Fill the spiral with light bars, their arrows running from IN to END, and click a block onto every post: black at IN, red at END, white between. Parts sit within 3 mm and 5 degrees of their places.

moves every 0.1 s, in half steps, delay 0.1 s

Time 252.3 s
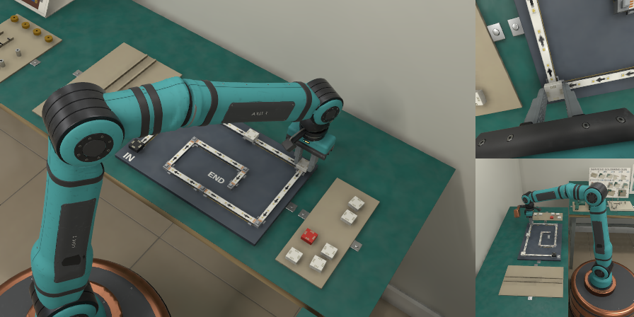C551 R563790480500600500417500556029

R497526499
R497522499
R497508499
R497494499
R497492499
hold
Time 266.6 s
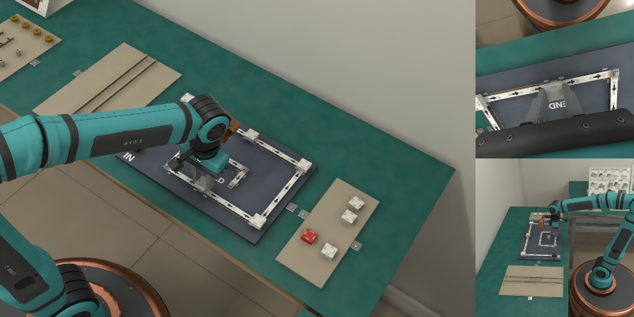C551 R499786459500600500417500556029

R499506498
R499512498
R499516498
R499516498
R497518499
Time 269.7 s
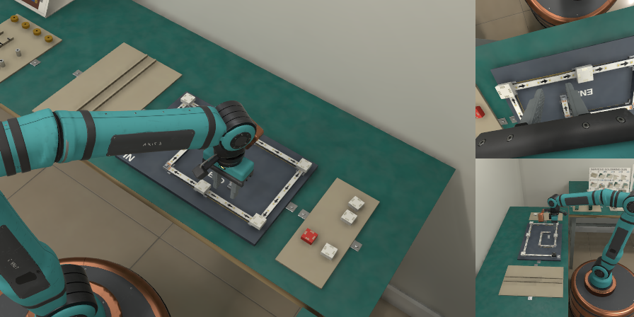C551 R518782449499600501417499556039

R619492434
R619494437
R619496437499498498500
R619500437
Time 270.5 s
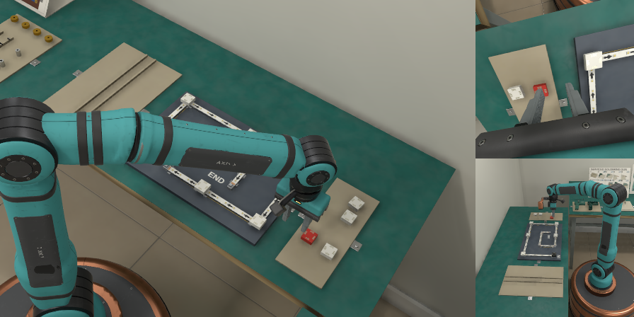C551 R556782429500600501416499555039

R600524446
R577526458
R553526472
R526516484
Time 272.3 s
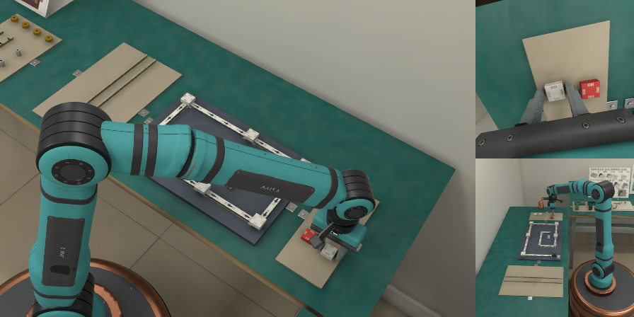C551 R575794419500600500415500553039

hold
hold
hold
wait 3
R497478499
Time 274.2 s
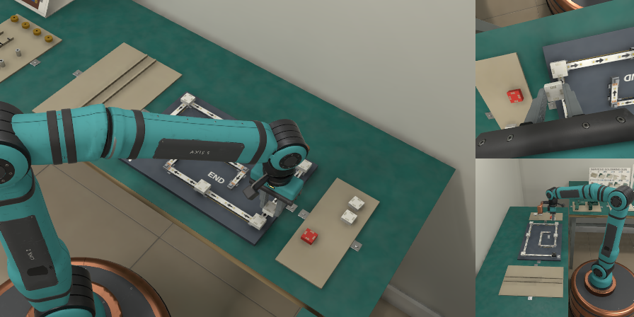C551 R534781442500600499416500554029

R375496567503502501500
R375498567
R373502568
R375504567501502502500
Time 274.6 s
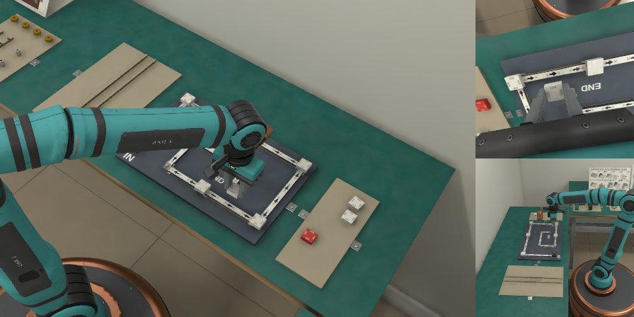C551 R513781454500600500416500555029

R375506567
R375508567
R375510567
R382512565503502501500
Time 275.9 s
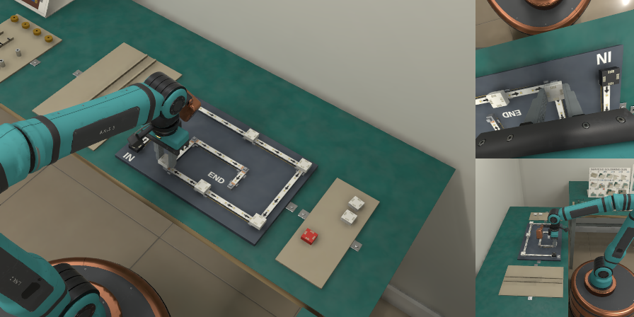C551 R475787475500600500417500556029

R499512498
R499516498
R499516498
R499516498
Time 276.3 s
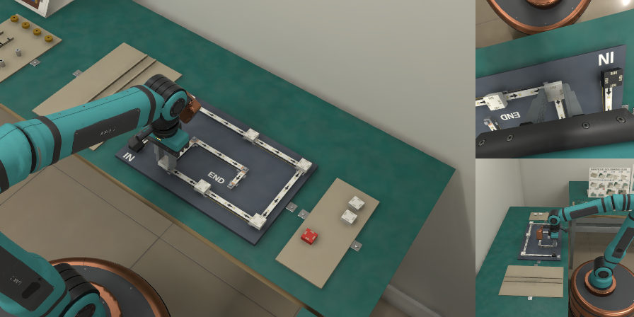C551 R475789475500600500417500556029

R499518498
R500520500
R500526500
hold
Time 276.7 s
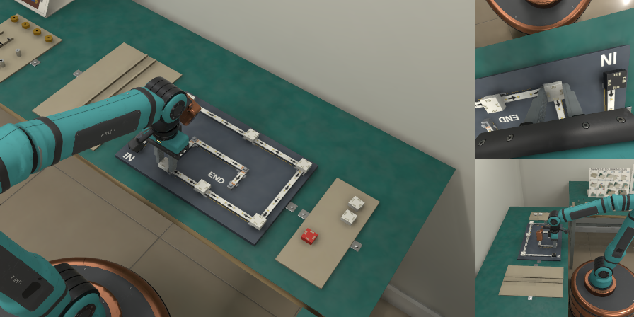C551 R475790475500600500417500556029

R499522498
R499508498
R499494498
R499490498
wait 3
R499494498
R499498498498500501510
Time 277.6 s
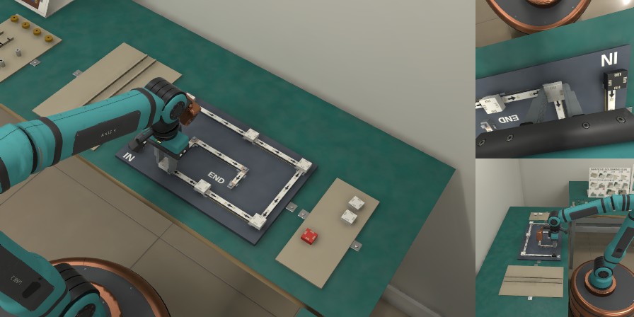C551 R475791475500600501417500556029

hold
hold
R499500498500500500500
R499496498
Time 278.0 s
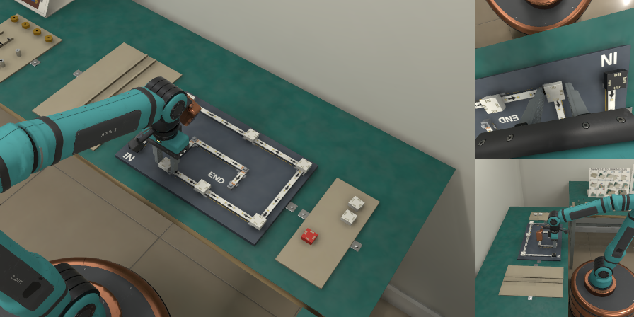C551 R475790475500600500417500556039

R499480498
R502462499
R516460495
R535470488
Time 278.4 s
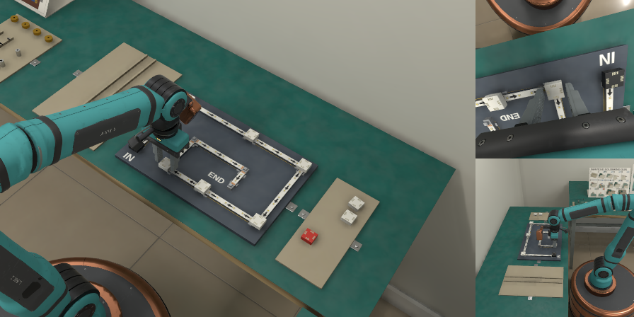C551 R475788475500600500417500556039

R567480480
R595484472500502500500
R616486467
R625486463
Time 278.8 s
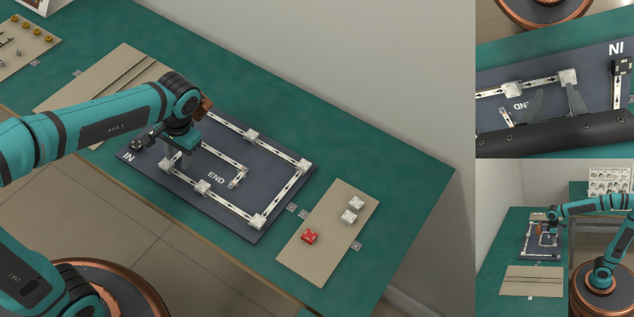C551 R487783472500600500417499556039

R627488462
R630490463499502498500
R628494464
R628494464
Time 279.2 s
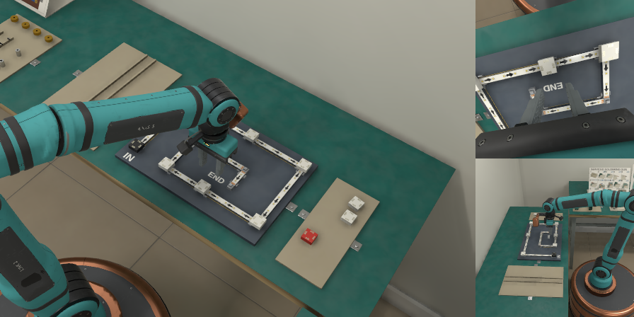C551 R509781466499600501418499557039

R627496462
R628496464
R628498464499502498500
R628500464
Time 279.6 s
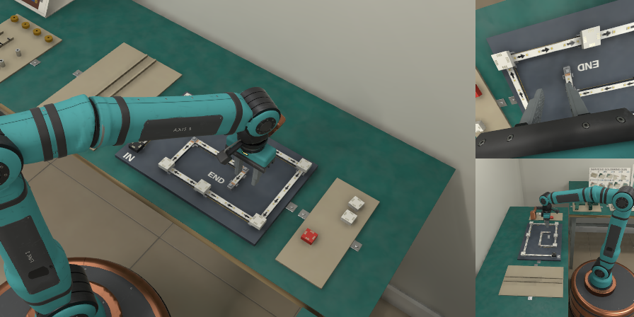C551 R531781460499600501418499558039

R627502462
R627504462
R626506465
R626510465499502498500
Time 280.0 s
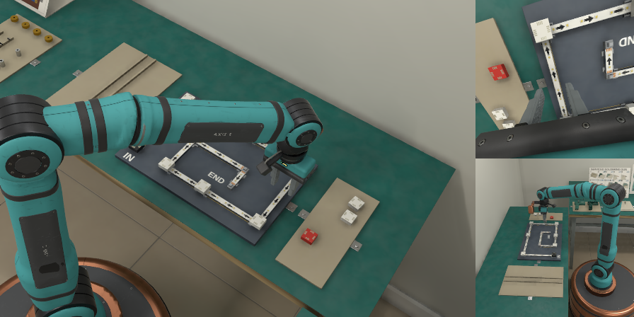C551 R553782454499600501419499558039

R626512465
R625516466
R617518466
R608522469
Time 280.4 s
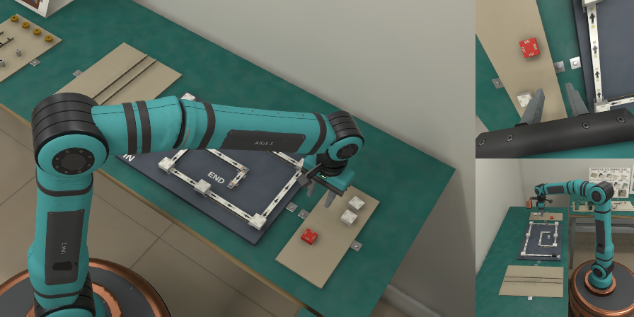C551 R575784448499600500419499559039

R581522476499502498500
R555520483
R527512491
hold
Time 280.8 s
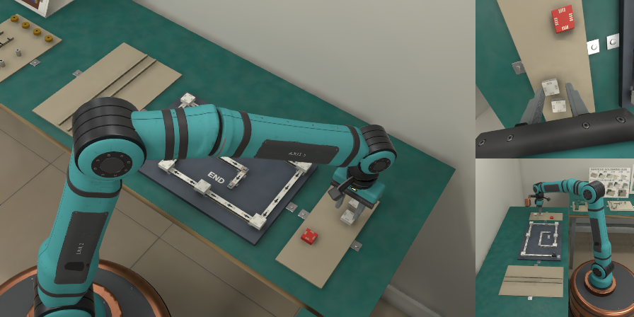C551 R589788444499600500420499560039

R502498499
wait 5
R496496500
hold
hold
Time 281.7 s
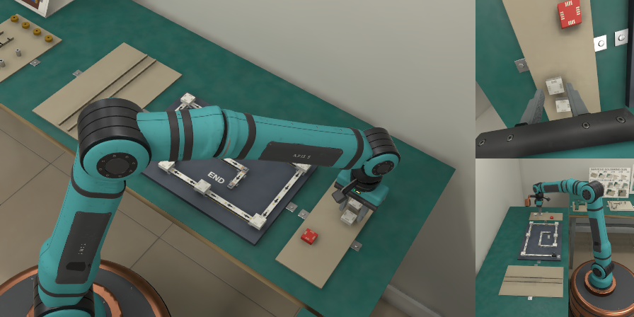C551 R589789444500600500420500560039

hold
hold
R499512498
R499524498
R499530498
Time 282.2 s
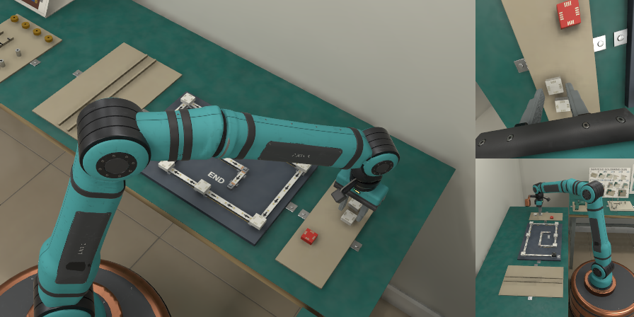C551 R589790444500600500420500560039

R497524499
hold
R497504499
hold
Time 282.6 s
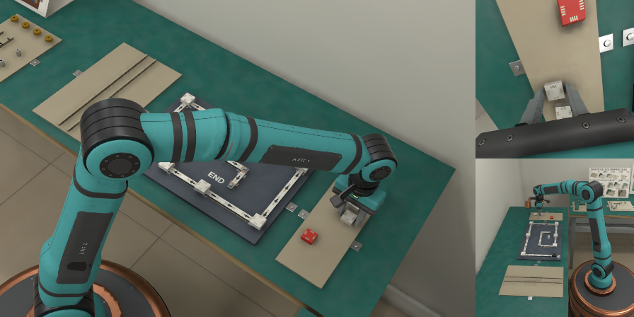C551 R589794444500600500420500560039

R499498498500498500461
hold
hold
hold
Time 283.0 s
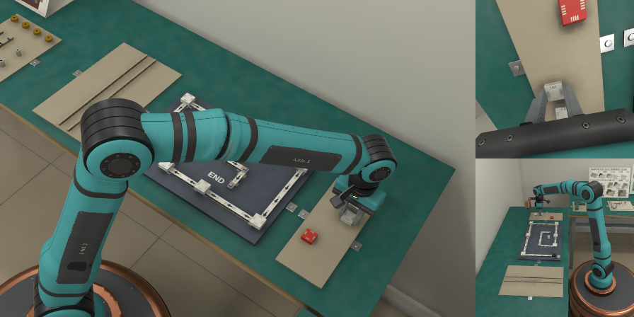C551 R589794444500600500419500559029

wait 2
R497478499
R494460501
R482450509
R462456518
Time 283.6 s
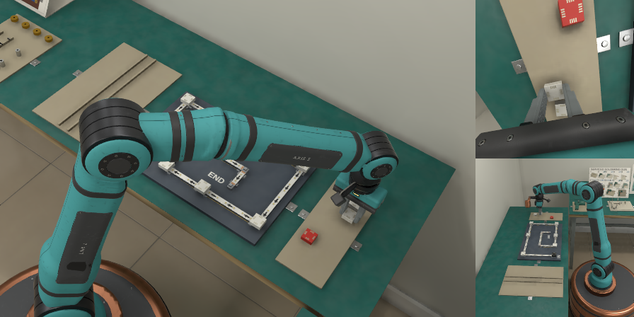C551 R589790444500600500419500559029

R433464536
R406468550
R387470560
R380474564
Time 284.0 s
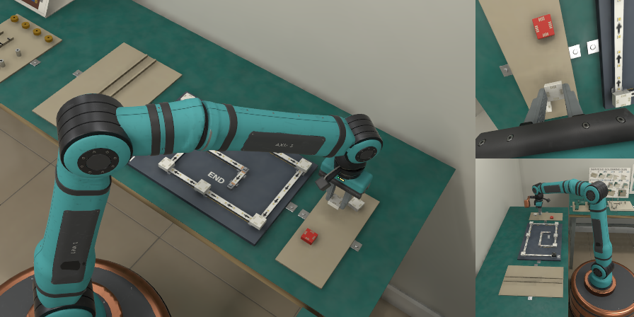C551 R575784452500600499419500559029

R378480565503498501500
R378484565
R376488566
R376492566
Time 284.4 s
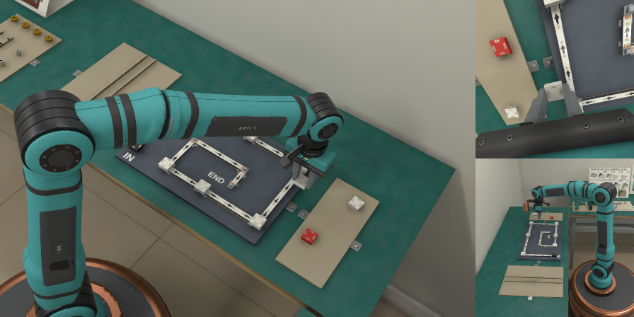C551 R555781464500600500419500558029

R376496566
R376496566500498500500
R376498566
R377500568
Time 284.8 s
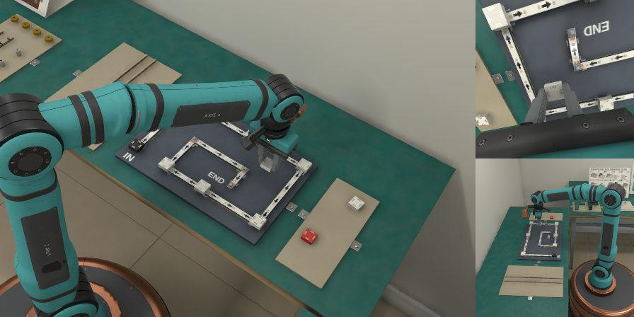C551 R534781475501600500418501558029

R377504568
R377506568
R376508566501498502500
R376510566
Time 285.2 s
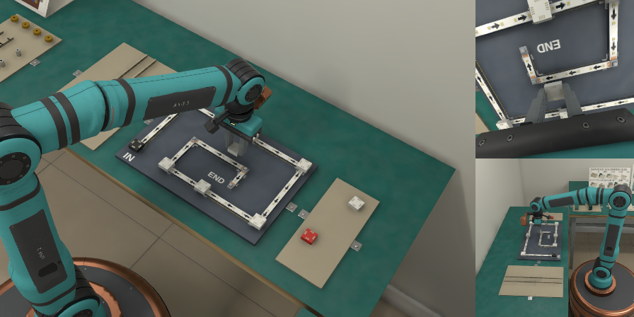C551 R513782487501600499418501557029

R383512562
R393514556
R418514543
R443512530
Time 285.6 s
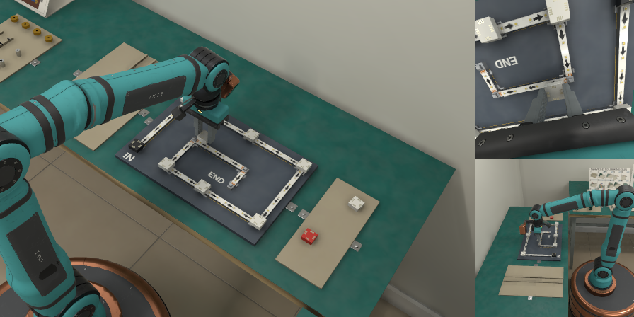C551 R495785497501600499418501557029

R470508516
hold
R497500502
hold
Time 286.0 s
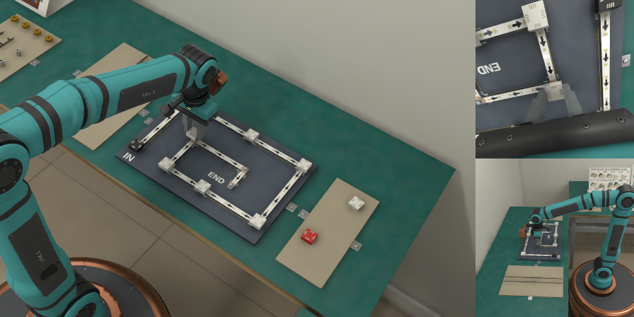C551 R491786499500600500418500557029

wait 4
R501498497
hold
hold
hold
R499506498
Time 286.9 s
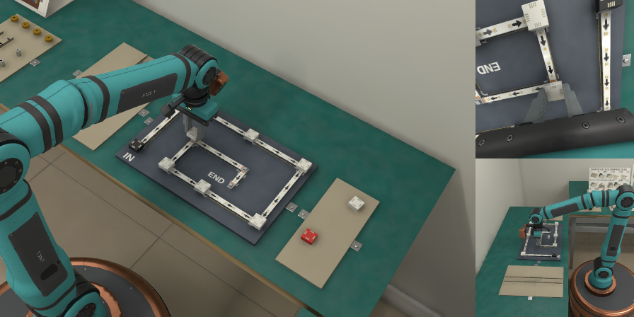C551 R491786499500600500418500557029

R499512498500498500500
R499516498
R497516499
R497518499
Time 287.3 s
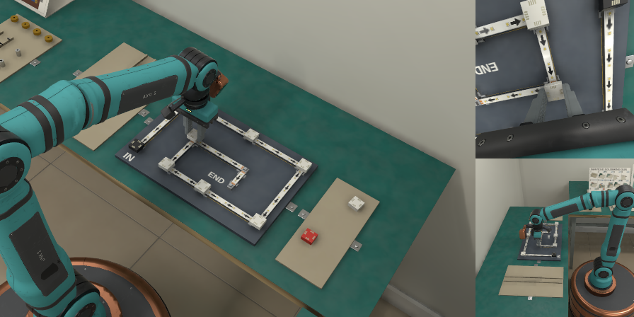C551 R491788499500600500417500556029

R499520498
R499520498
R499526498
hold
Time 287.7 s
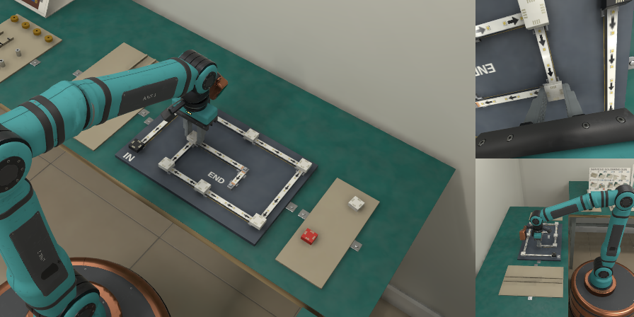C551 R491790499500600500417500556029

R499522498
R499508498
R499494498
R499492498
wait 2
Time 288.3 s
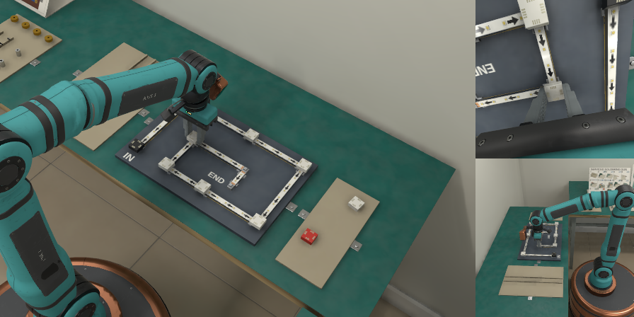C551 R491790499500600500417500556029

hold
R499494498
R499498498500500500510
hold
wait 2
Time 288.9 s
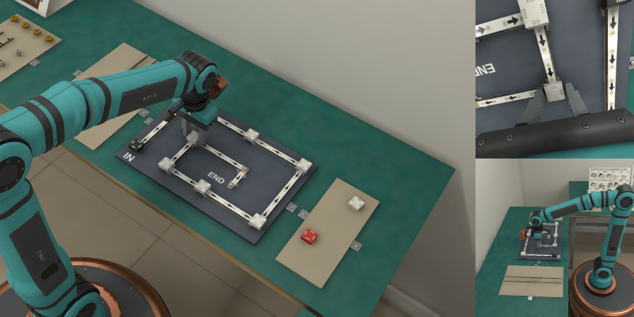C551 R491790499500600500417500556039

R497496499
R497480499
R501462497
R516460492
R536468483500502500500
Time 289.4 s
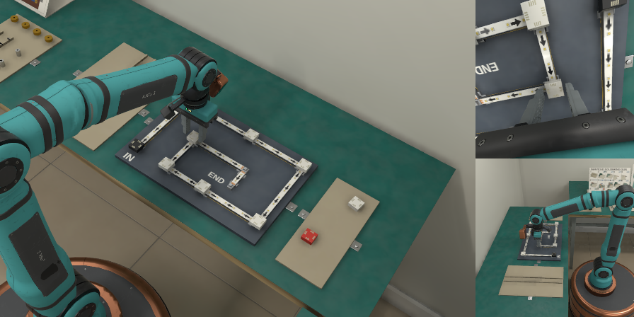C551 R491787499500600500417500556039

R568480470
R596484458500504500500
R617486450500504500500
R625486445500504500500
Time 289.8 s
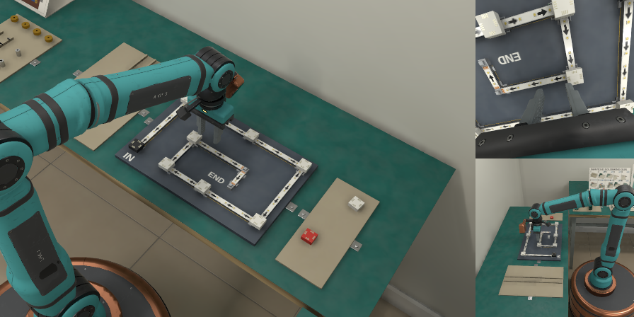C551 R506783493500600500418500558039

R627488443500504500500
R627490443
R627492443499504498500
R627494443
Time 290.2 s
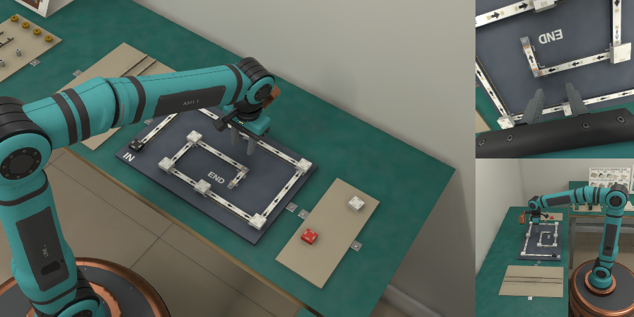C551 R525781485499600501419499559039

R629496442499504498500
R630498444
R628500445499504498500
R627502443
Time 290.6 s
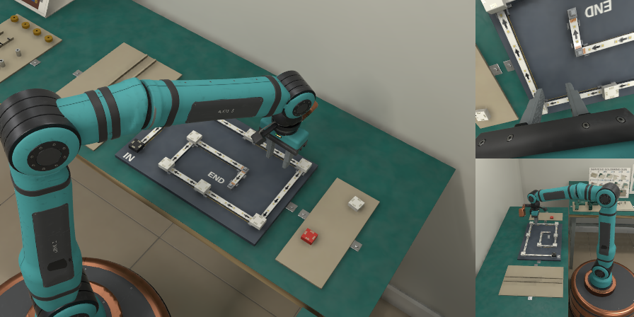C551 R550781474499600501421499561039

R627504443498504497500
R627508443
R628510445499504498500
R625514445
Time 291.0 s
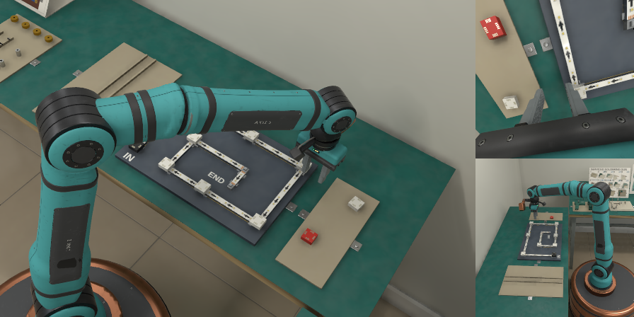C551 R572783464500600500422499563039

R620518448499504498500
R607522453
R583522463499502498500
R557522475499502498500
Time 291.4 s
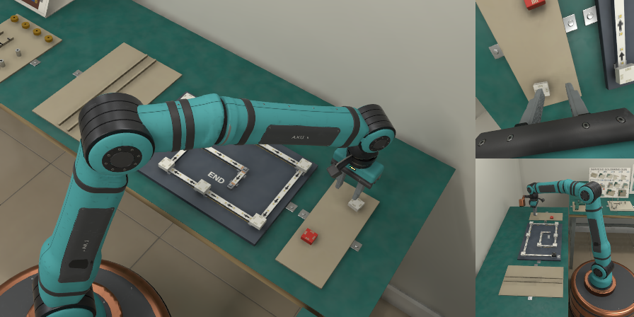C551 R590786457499600500423499564039

R528514485
hold
hold
hold
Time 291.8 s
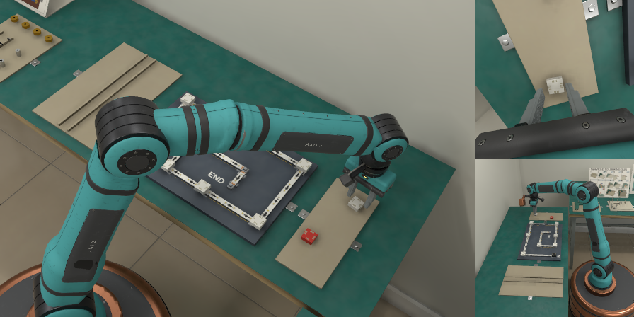C551 R595789454500600500424500565039

hold
hold
hold
R496496500
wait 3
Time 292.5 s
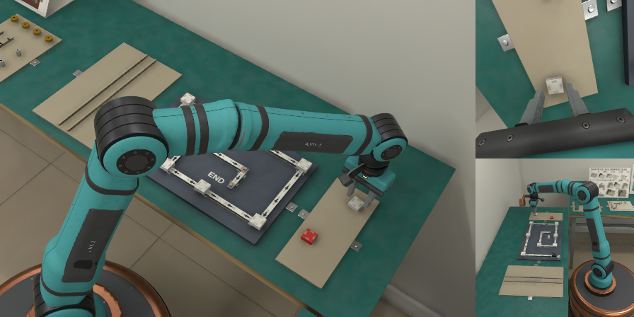C551 R595789455500600500424500565039

hold
R497512499500506500500
R497524499500510500500
R497530499500510500500
R497522499
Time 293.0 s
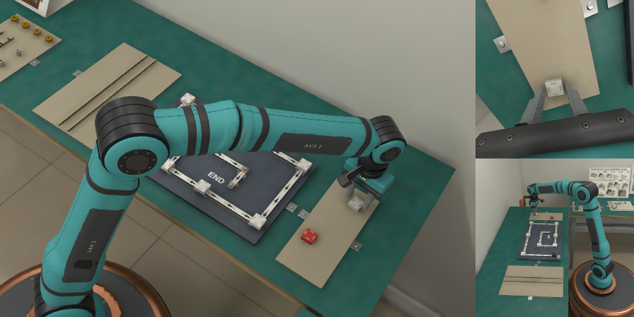C551 R595792455500600500426500568039

R497512499
hold
hold
R497498499500500500461
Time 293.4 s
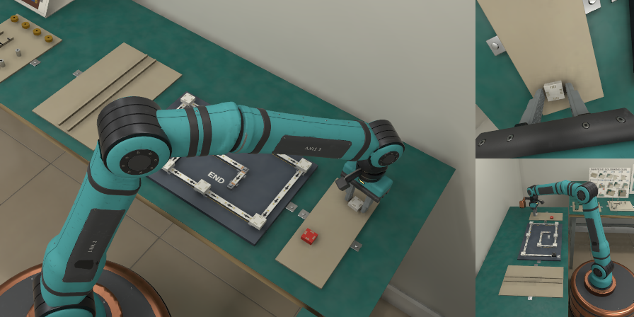C551 R595794455500600500427500568039

hold
hold
hold
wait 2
R499476498
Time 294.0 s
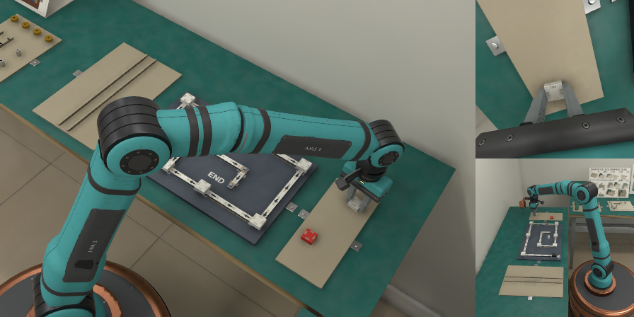C551 R595794455500600500427500568029

R495458499
R480448503502498499500
R461452510502496499500
R431458521500494500500
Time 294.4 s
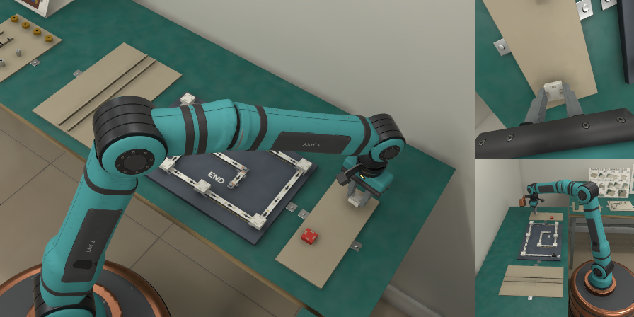C551 R593787455500600500426500568029

R403462529500494500500
R383468534500494500500
R374474535500494500500
R372482536501492502500
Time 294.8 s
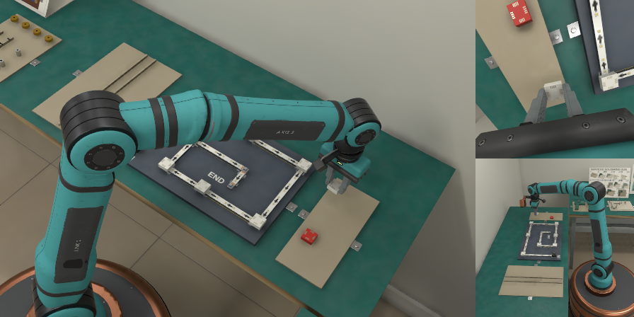C551 R575782461501600500424501565029

R372488536501492502500
R372494536501492502500
R373500538501494502500
R373506538501494502500
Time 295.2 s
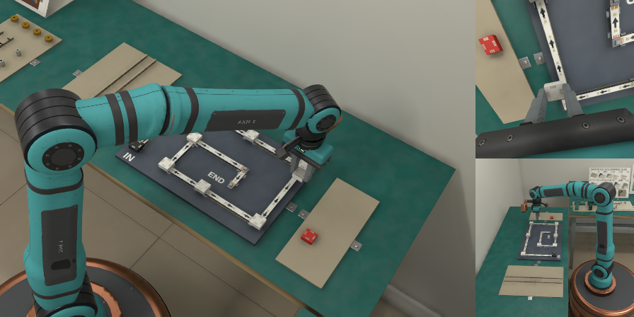C551 R553781467500600500421500561029

R373510538501494502500
R378514535500492500500
R389516530500492500500
R416518523
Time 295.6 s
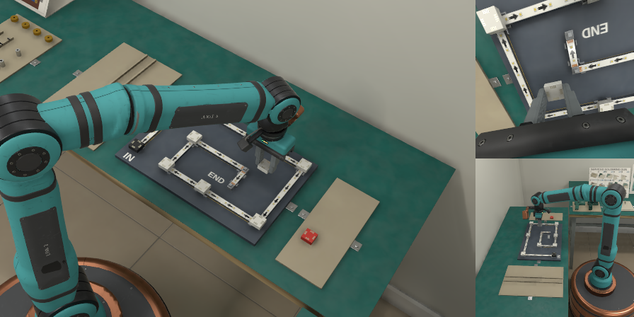C551 R533784474500600499418501558029

R442516517501496502500
R470510509
hold
R496500500
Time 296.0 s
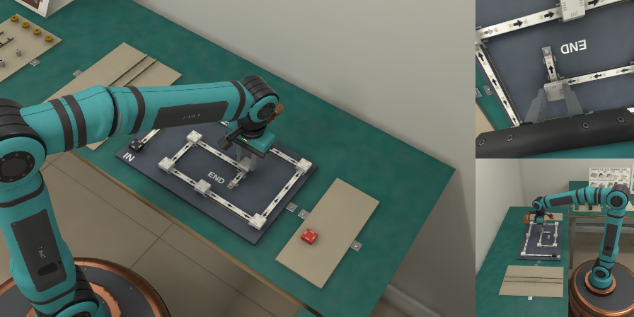C551 R525786476500600500417500556029

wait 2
R497504499
R496512498
R498516497
R499516498
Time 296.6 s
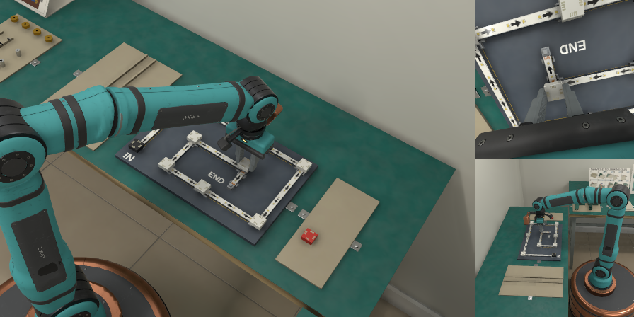C551 R525788476500600500417500556029

R499516498
R497518499
R497520499
R497524499
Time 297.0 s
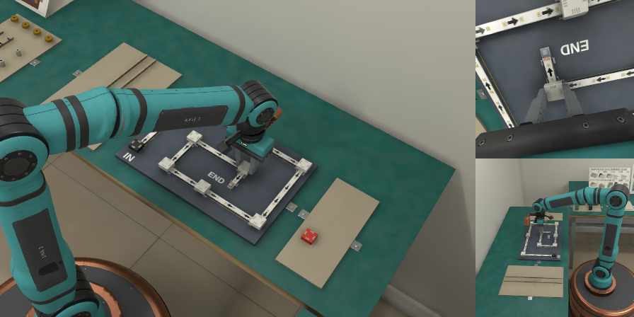C551 R525790476500600500417500556029

R497524499
R497522499
R497508499
R497494499
R497492499
hold
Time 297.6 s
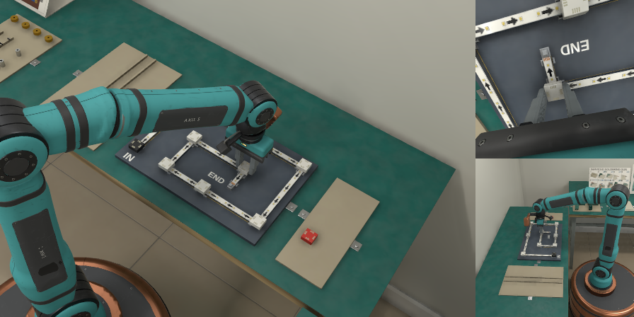C551 R525790476500600500417500556029

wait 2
R497494499
R497496499500500500510
hold
R497498499
hold
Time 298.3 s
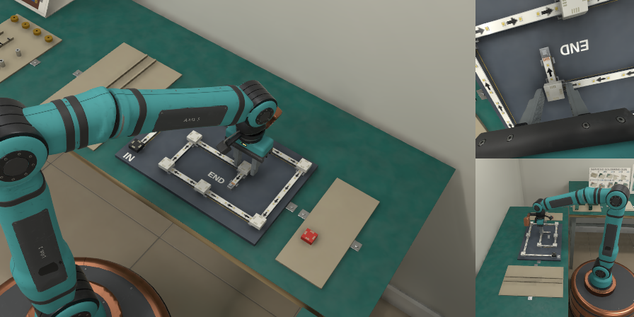C551 R525790476500600500418500557039

R499496498
R499478498
R500462496
R508458486
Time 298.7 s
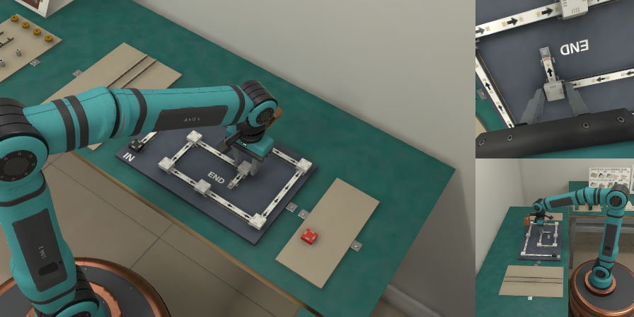C551 R525789476500600500418500557039

R520466471
R542474446
R562478425
R573482409
